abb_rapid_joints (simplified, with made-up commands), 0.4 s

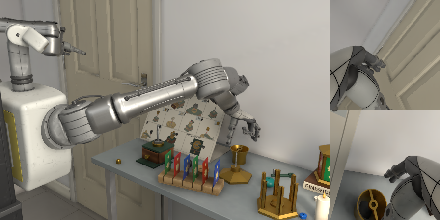R joints 99 65 -112 73 -98 51 -113, 756 -391 103, 0 1 -100, 86 -51 -1, 104, tips 9 -10 133, 25 112 135, 6 110 136, -11 43 71. L joints -17 126 39 123 -127 79 -9, 576 420 405, 94 -4 -33, -5 -100 -2, 104, tips 9 10 133, 25 -112 135, 7 -113 135, -11 -113 131. Torso joints 634. Base. Camera -516 -1054 690, 73 61 -31, 64 -77 0
T_ROB_R: MoveAbsJ [99.4,64.8,-111.7,73.1,-98.4,51.4,-112.6], v10, fine, tool0;
T_ROB_R: g_MoveTo 103.7;
T_ROB_R: Set_thumb [8.8,-9.6,133.0];
T_ROB_R: Set_index [25.1,112.1,135.0];
T_ROB_R: Set_middle [6.2,110.4,135.8];
T_ROB_R: Set_ring [-10.7,43.3,71.0];
T_ROB_L: MoveAbsJ [-17.2,126.2,39.0,123.5,-127.4,79.1,-9.3], v10, fine, tool0;
T_ROB_L: g_MoveTo 103.7;
T_ROB_L: Set_thumb [8.8,9.9,133.1];
T_ROB_L: Set_index [24.9,-112.5,134.8];
T_ROB_L: Set_middle [6.5,-112.5,135.3];
T_ROB_L: Set_ring [-11.3,-113.2,131.3];
Set_torso [633.7];
Set_base [0.0,0.0,0.0];

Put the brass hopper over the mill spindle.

T_ROB_R: MoveAbsJ [97.2,63.6,-112.0,73.0,-100.2,49.6,-110.2], v80, fine, tool0;
T_ROB_R: g_MoveTo 92.3;
T_ROB_R: Set_thumb [9.8,-3.7,134.0];
T_ROB_R: Set_index [25.3,107.2,135.4];
T_ROB_R: Set_middle [7.1,106.7,135.8];
Set_base [0.0,-0.1,0.0];
